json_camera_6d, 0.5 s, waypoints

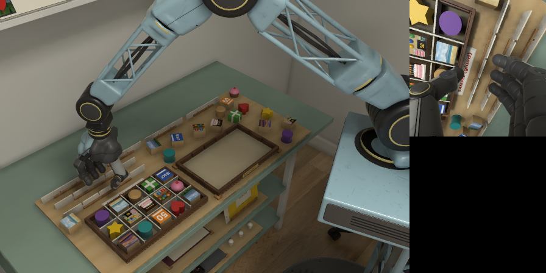R -294 121 1251, -8 75 66, -87 -38 32, 47, tips 0 -37 176, 30 33 178, 0 33 178, -30 33 178. Base. Camera 987, 2 -78 -63
{"arm": {"position": [-0.294, 0.121, 1.251], "rotation": [-0.490, 0.543, -0.682, -0.868, -0.379, 0.322], "gripper": 0.047, "thumb": [0.000, -0.037, 0.176], "index": [0.030, 0.033, 0.178], "middle": [0.000, 0.033, 0.178], "ring": [-0.030, 0.033, 0.178]}, "base": [0.000, 0.000, 0.000]}

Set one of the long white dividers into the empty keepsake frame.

{"arm": {"position": [-0.310, 0.128, 1.274], "rotation": [-0.677, 0.455, -0.578, -0.730, -0.513, 0.451], "gripper": 0.028, "thumb": [0.000, -0.027, 0.175], "index": [0.030, 0.026, 0.178], "middle": [0.000, 0.026, 0.178], "ring": [-0.030, 0.026, 0.178]}, "base": [0.000, 0.000, 0.000]}
